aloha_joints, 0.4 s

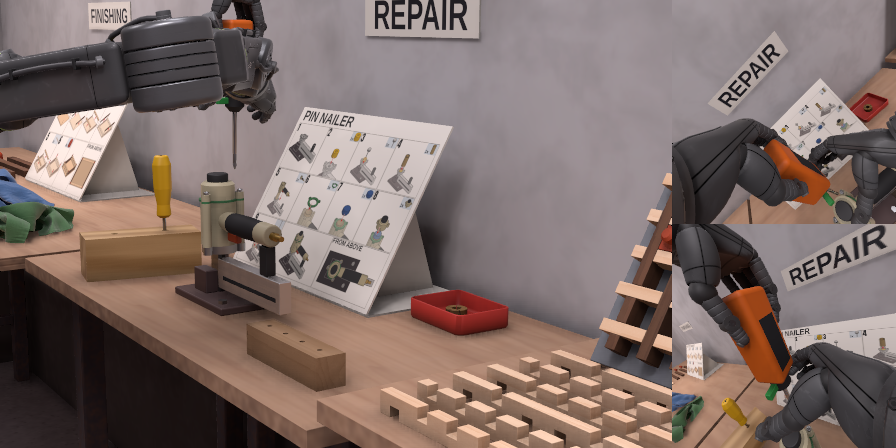R joints 109 62 -105 117 113 -21 57, 500 -79 298, -14 87 -47, 99 16 0, 73, tips 13 -3 105, 17 84 105, 4 81 105, -11 82 102, -23 82 89. L joints 141 3 -114 80 110 -68 66, 522 -71 382, -1 0 -100, -100 8 1, 35, tips 17 -12 105, 19 -61 106, 4 -59 105, -10 -57 101, -24 -55 92. Torso joints 648. Base. Camera -239 -1509 422, 53 82 -19, 84 -54 0
[2.453, 0.061, -1.985, 1.391, 1.912, -1.195, 1.157, 0.44, 0.017, -0.012, 0.105, 0.019, -0.061, 0.106, 0.004, -0.059, 0.105, -0.010, -0.057, 0.101, -0.024, -0.055, 0.092, 1.907, 1.089, -1.829, 2.044, 1.972, -0.359, 0.996, 0.91, 0.013, -0.003, 0.105, 0.017, 0.084, 0.105, 0.004, 0.081, 0.105, -0.011, 0.082, 0.102, -0.023, 0.082, 0.089, 0.648, 0.000, 0.000, 0.000]

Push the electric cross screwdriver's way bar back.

[2.455, 0.060, -1.986, 1.390, 1.908, -1.194, 1.159, 0.25, 0.017, -0.059, 0.084, 0.017, -0.036, 0.097, 0.005, -0.045, 0.099, -0.009, -0.048, 0.098, -0.024, -0.055, 0.092, 1.883, 1.095, -1.790, 2.016, 2.026, -0.392, 0.935, 0.88, 0.013, -0.003, 0.105, 0.018, 0.079, 0.105, 0.004, 0.082, 0.105, -0.011, 0.082, 0.102, -0.023, 0.081, 0.089, 0.648, 0.000, 0.000, 0.000]
